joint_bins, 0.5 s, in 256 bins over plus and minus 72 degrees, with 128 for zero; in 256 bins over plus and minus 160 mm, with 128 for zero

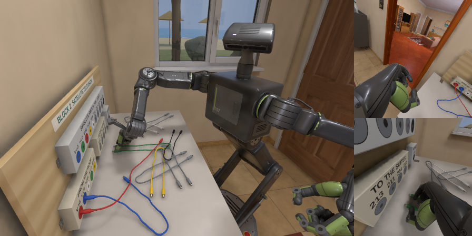R joints 98 22 -123 87 -109 98 8, 547 -244 38, 46 -18 -87, -36 -93 1, 9, tips 18 30 106, 18 65 108, 6 43 74, -10 40 66, -21 39 60. L joints 107 126 -87 126 100 -47 59, 344 446 260, 53 -63 -57, -76 -65 0, 11, tips 17 -29 106, 17 -65 108, 6 -44 74, -10 -40 66, -22 -39 59. Torso joints 372. Base. Camera 665 529 574, -46 -77 -45, -87 50 3

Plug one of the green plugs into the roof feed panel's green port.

122 127 126 126 124 124 131 25 128 128 128 128 128 128 128 128 128 128 128 128 128 128 128 128 128 128 128 128 128 128 29 128 128 128 128 128 128 128 128 128 128 128 128 128 128 128 128 128 128 128
